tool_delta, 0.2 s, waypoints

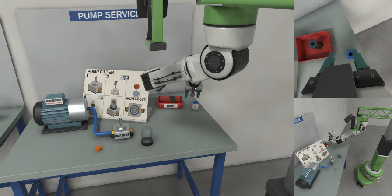R 270 560 1251, 4 85 53, 100 0 -8, 60. Base. Camera 1508, -1 42 91, 100 3 0

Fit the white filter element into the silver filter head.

R478536494497500505500
